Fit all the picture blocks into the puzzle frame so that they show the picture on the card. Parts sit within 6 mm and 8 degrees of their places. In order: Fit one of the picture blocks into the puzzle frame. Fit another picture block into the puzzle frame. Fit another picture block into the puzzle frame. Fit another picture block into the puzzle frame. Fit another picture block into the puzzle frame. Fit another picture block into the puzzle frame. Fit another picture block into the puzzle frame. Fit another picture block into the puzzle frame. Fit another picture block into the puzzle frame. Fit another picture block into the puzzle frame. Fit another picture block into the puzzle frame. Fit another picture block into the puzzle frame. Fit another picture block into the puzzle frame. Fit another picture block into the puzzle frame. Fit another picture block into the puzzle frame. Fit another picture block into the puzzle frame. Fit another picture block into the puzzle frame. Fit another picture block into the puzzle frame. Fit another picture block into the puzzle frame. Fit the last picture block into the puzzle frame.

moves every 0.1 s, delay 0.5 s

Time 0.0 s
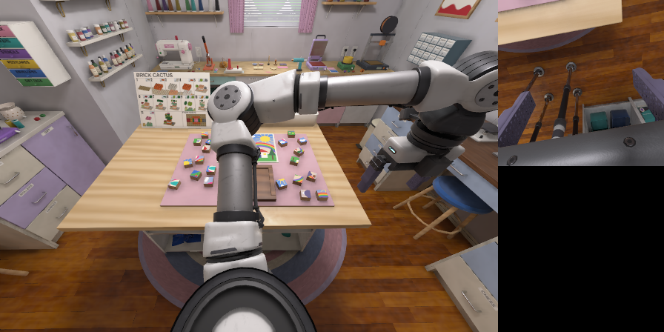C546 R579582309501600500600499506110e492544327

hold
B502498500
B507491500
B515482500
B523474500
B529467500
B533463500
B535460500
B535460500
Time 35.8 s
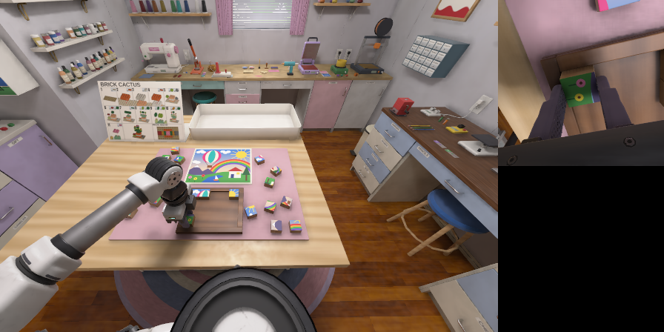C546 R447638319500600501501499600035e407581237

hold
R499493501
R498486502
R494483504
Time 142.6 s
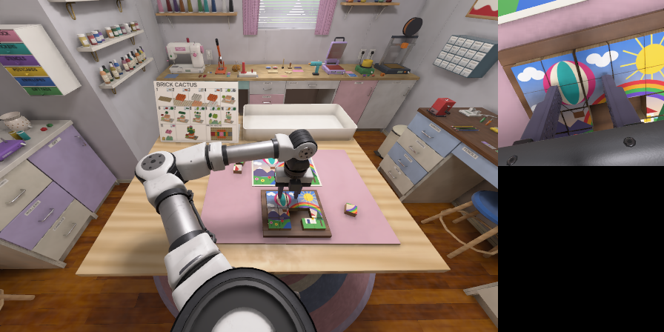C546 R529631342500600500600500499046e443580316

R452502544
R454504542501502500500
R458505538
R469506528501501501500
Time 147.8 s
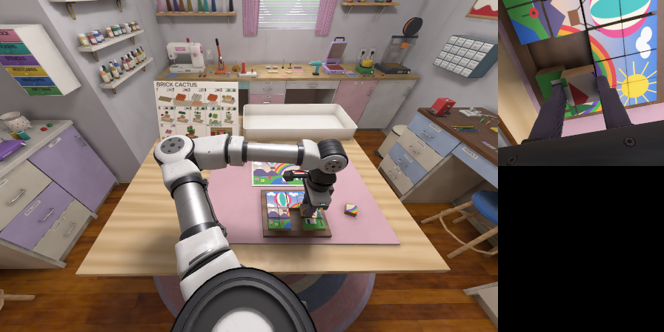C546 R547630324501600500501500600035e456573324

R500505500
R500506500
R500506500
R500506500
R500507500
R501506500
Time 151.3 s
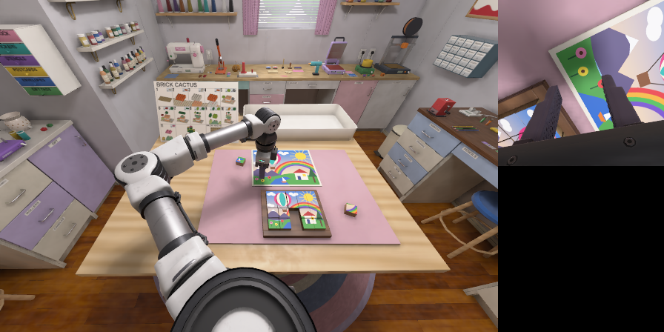C546 R509630370501600500524500597046e439577313

R484506520
R494504509
R498502503
hold
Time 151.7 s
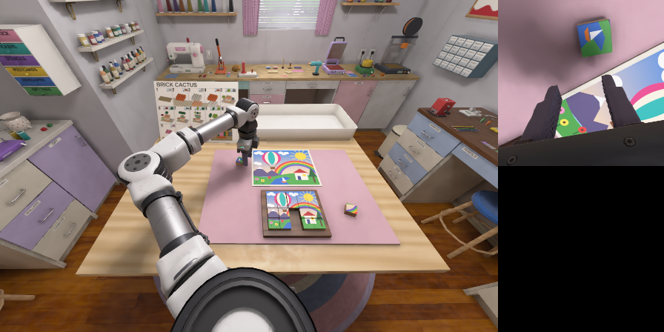C546 R492632390501600500533500594046e441577315

hold
R500506500
R500511500
R500515500
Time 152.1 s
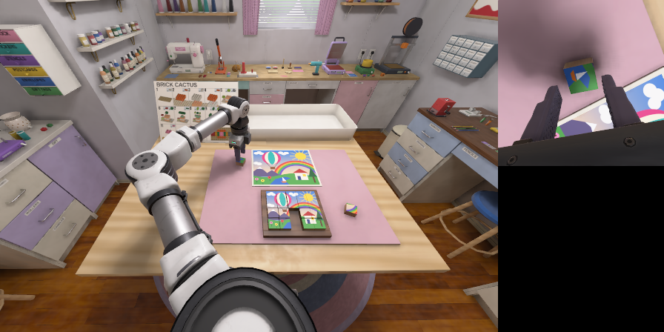C546 R489633393501600500535500594046e442578316

R500514500
R500510500
R500506500501500500484
R500503500
R500502500500500500500
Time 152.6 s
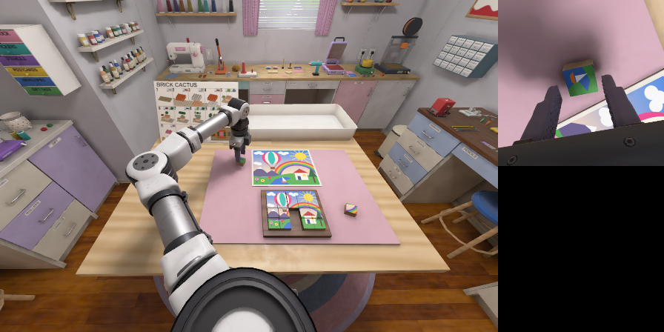C546 R489636393501600500535500594046e442579316

hold
hold
R500501500
R500501500500500500495
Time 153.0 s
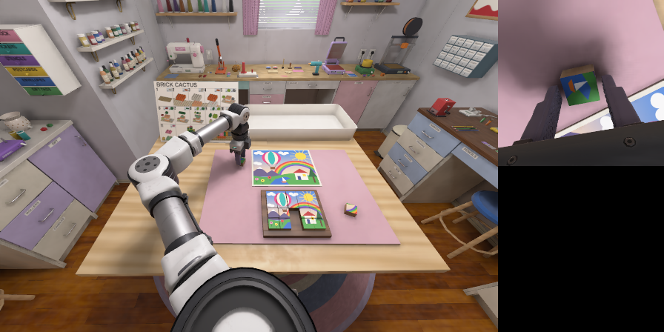C546 R489639393501600501535499594046e442581316

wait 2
R501492499
R502483497
R505474492500499500500
R509473486500498500500
R517478473500497500500e490492491
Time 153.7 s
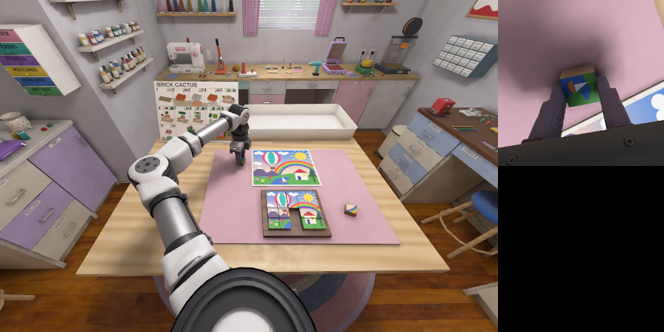C546 R489640393501600501535499594035e442581316

R525485461500495500500e488495490
R530491452499494500500e488497489
R532495448499493500500e489497490
R533499447499493500500
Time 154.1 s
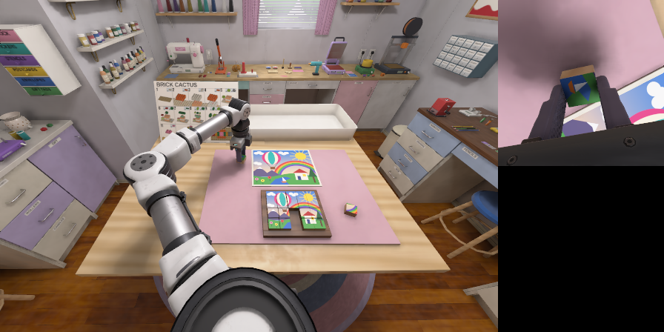C546 R492630389501600501533499594035e441577315

R534499447499493499500
R533501447499493499500
R533501447499493500500
R533500447500493500500
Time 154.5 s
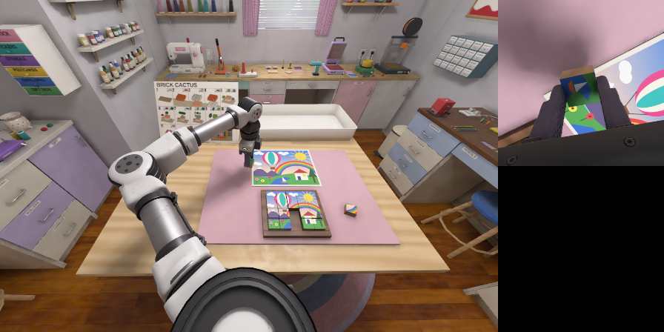C546 R502626373500600501526499596035e436574311

R534500447500494500500
R533500448499494499500
R533502448499493499500
R531504450499493500500e520500516
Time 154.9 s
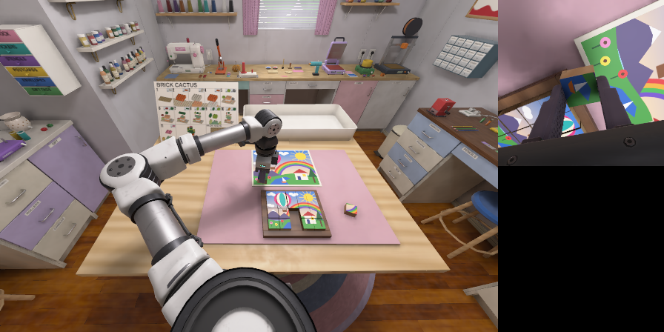C546 R515627352501600500517500599035e435574310

R529506454500494500500
R522507466500496500500
R514507478500497500500
R506505490
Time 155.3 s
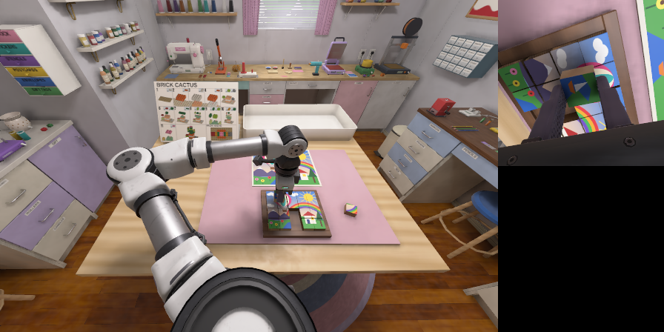C546 R529627331501600500508500600035e440572313

hold
hold
R500500500
hold
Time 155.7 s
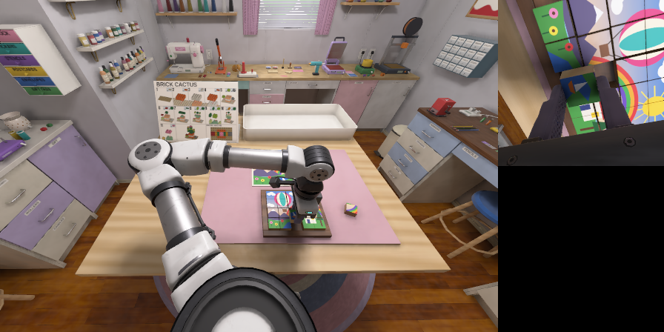C546 R538630315500600501501499600035e447571319

R500501500
R500504500
R500506500
R501506500
R501505500
R500506500
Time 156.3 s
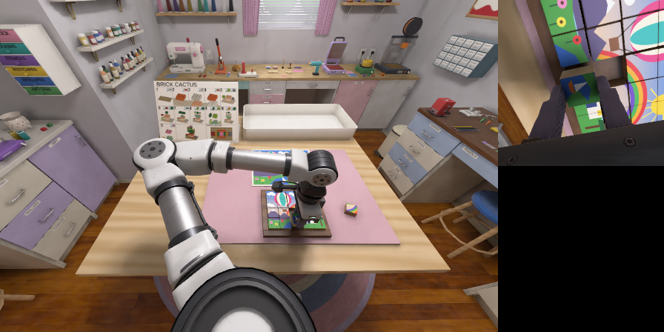C546 R538630315500600500501500600035e448572319

R500506500
R500506500
R500506500
R500506500
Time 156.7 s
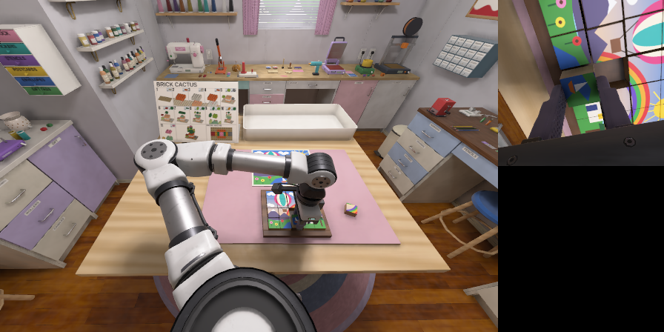C546 R538632315500600500501500600035e448573320

R500506499
R500506498
hold
R500502499500500499511
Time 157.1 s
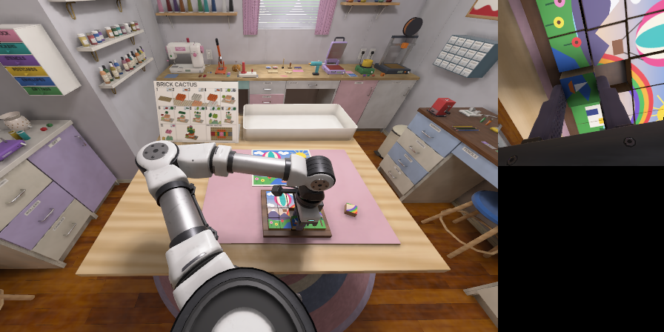C546 R538635315500600500501500600035e448574320

hold
R500501499499500500500
hold
hold
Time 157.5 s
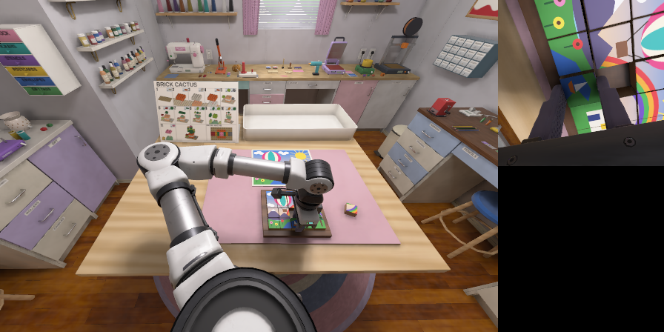C546 R538637315500600501500499600035e448575320

hold
hold
hold
R501493501
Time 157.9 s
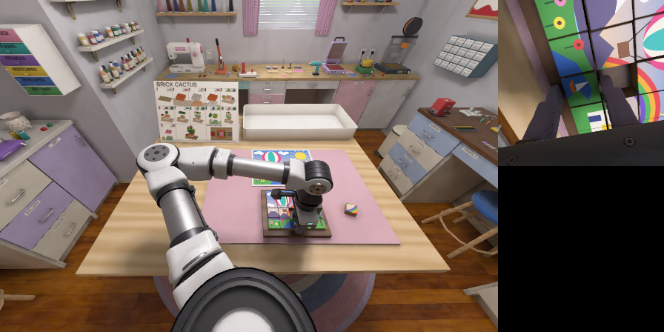C546 R538637315501600500500500600046e448575320

R503485501500498500500
R508482503500495500500
R516484505500490500500
R531489509500481500500
R545494513500472500500
R554498516500466500500
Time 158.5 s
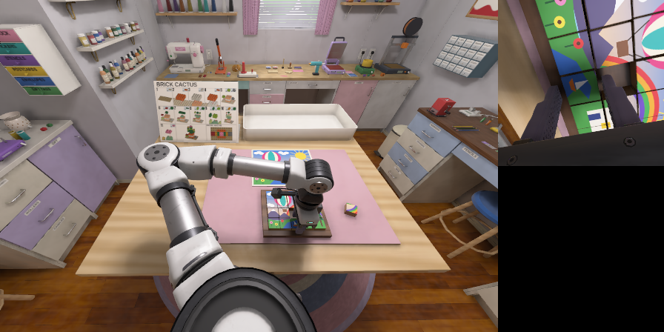C546 R539634315501600500499500600046e448574320

R558500517501463500500
R559501517501462500500e558499517
R559502517501462500500
R557504517500464499500
